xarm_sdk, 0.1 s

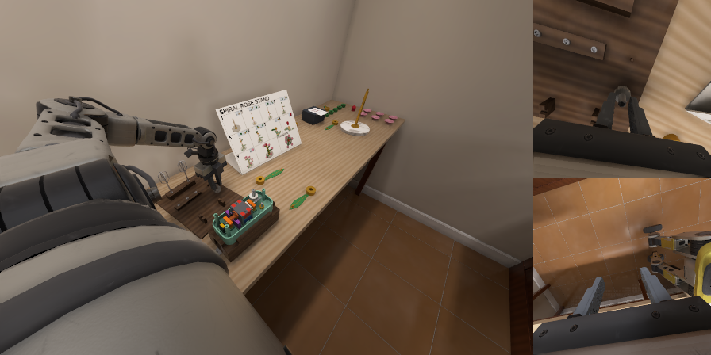R 328 -201 345, 0 0 -100, -100 0 0, 60. L 316 562 53, 0 0 -100, 98 21 0, 22. Base. Head 45 42. Camera 99 59 549, 52 53 -67, 71 -71 0
right.set_servo_cartesian([328.4, -200.7, 345.2, -180.0, 0.0, -90.1])
right.set_gripper_position(464)
left.set_servo_cartesian([315.8, 561.7, 52.6, 179.9, -0.1, 102.3])
left.set_gripper_position(171)
base.move(0.0, 0.0, 0.0)
head.move(45.1, 42.1)

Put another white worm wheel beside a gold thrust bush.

left.set_gripper_position(3)
base.move(-0.1, 0.0, 0.0)
head.move(44.9, 42.1)
